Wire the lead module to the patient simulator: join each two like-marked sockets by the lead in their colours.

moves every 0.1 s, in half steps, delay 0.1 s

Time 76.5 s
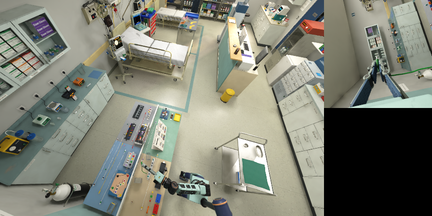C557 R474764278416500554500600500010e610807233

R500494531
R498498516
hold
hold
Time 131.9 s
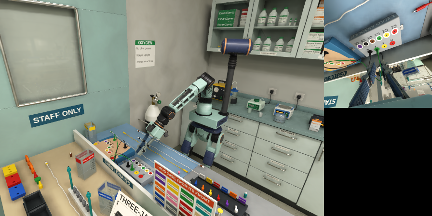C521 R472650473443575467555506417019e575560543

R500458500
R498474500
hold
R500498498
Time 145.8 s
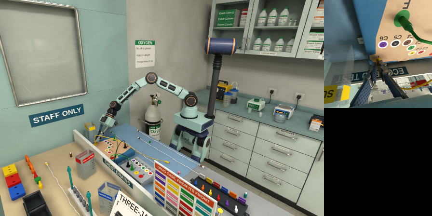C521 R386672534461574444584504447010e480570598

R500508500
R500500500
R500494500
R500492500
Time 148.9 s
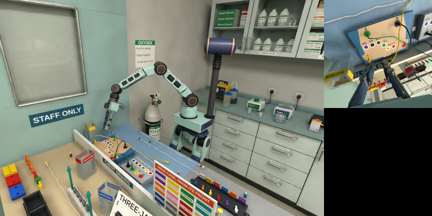C521 R406646536478589460569485429028e499546582

R595496465509520467500
R598500462510520469500
R600502459509520467500
R600502461507520468500
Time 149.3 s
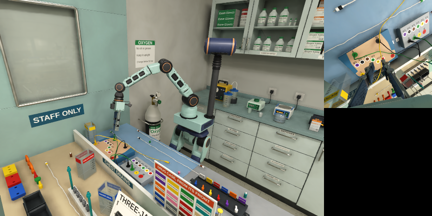C521 R429644527496595469550475417028e509540572

R600502461507522468500
R598500462510520469500
R598500462510520469500
R598500462508520470500
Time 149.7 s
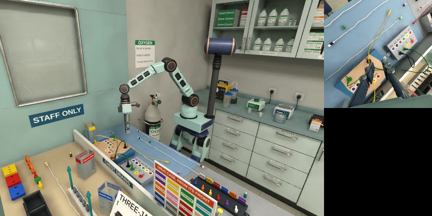C521 R449644520512596474532471410028e513538569

R598500464507520468500
R598500462507520468500
R596500462508520470500e516500478
R596500462508520470500
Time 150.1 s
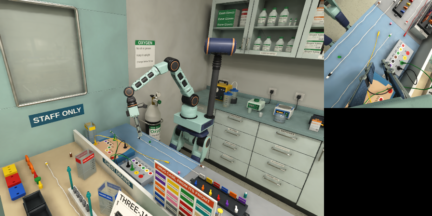C521 R473644510532592476508473404028e519537564

R596502464507520468500
R594508463507520468500
R585522467508520470500
R575536471508520470500
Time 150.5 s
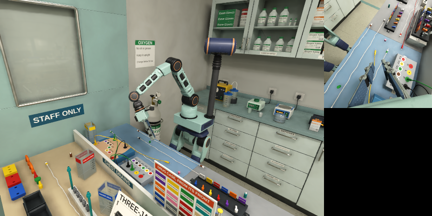C521 R492645504547585476489478403028e520537561

R560554476508520470500
R549570481508520470500
R538580485508520472500
R526582490507518476500
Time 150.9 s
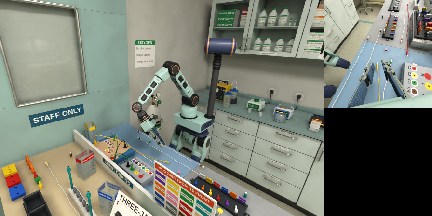C521 R507658498563573472469491405028e512547553

R517570494504514481500
R511554495503510487500
R503534497501506494500
R502520500499502496500
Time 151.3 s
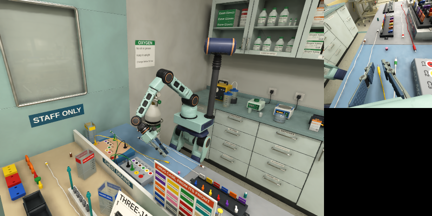C521 R511672496569565469460499408028e506556550

hold
R500502500
R500500500500500502500
hold
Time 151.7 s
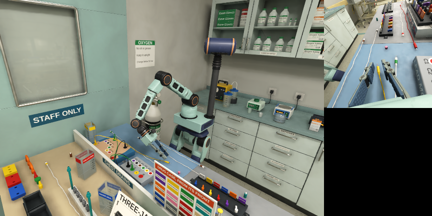C521 R511674496570564468459500409028e504558549

R500500500500500500490
R498508502
R499518506500502500500
R498530509
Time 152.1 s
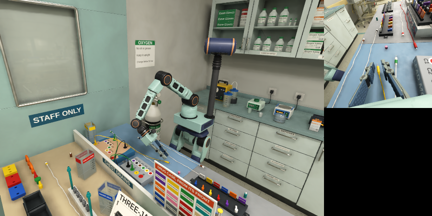C521 R511675497570564468459500409018e503559549

R498538511
R498536509500502500500
R499530504
R500522502
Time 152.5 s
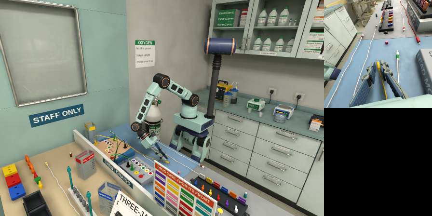C521 R510682498569564467458500409018e500563548

R500514500
hold
R500506500
R500506500502500502482
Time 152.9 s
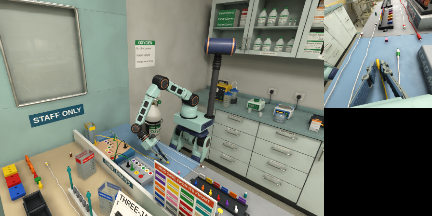C521 R510685499569564467457500410018e499565548

hold
hold
hold
R500504500500500500500
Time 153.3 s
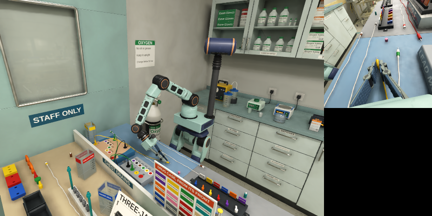C521 R510685499569564467457500410010e499565548

hold
hold
hold
R500500502
R498494502500500502500
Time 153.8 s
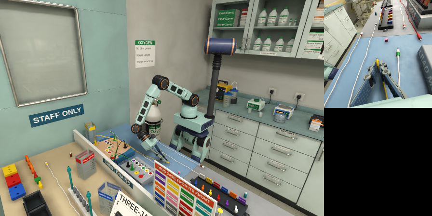C521 R510685499569564467457500410010e499565548

R496480501501498504500
R494464499499496506500
R486450493499494513500
R478440484500492516500
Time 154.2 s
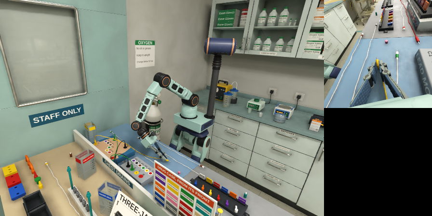C521 R508678498566568468459497409010e504558549

R471434472499488523500e551452497
R465430461498486527500
R460428448499484531500
R452430439499484531500
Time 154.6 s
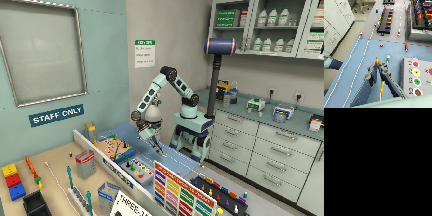C521 R501663490554580474471489405010e515548549

R451432435497484531500
R451434437497484533500
R451430437497484533500
R451432437497484533500
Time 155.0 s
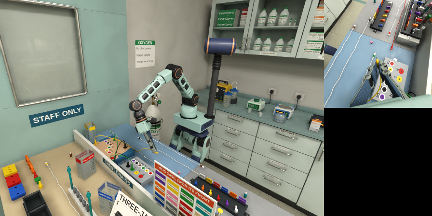C521 R490647476536591479487482402010e522546546

R451434437497486531500
R451432435497486531500
R451434437497484533500
R451432435495484534500
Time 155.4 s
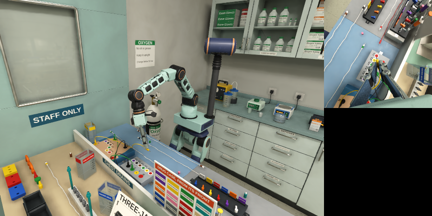C521 R481634464519596480501480402010e525547542

R451432437495484534500
R449434438497484533500
R457446446497484533500
R462464457497484533500
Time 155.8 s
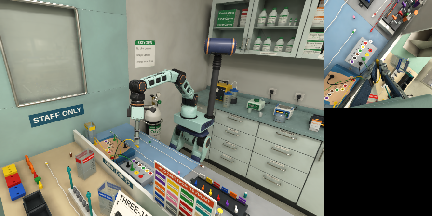C521 R470620450497598479518480404010e525553536

R471490480495484532500
R481518498497484531500
R495546522497484533500
R506570538497484533500
